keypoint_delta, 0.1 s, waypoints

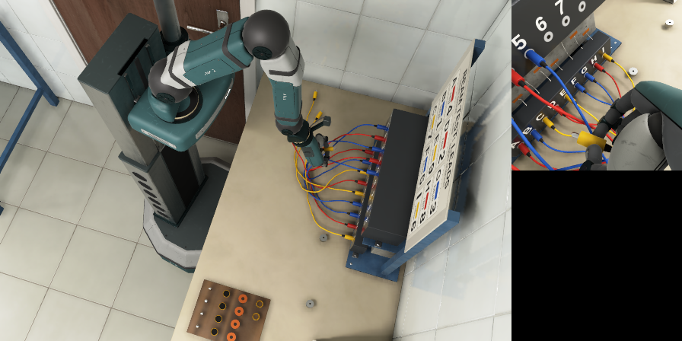R 215 1367 631, 53 68 51, 7 56 -82, 1, tips 17 35 105, 19 57 108, 7 45 63. Base. Camera 2420, 0 93 38, 100 1 0

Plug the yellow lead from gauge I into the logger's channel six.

R547492427524502472515500482t503516492i503483489m500500500 B500500500
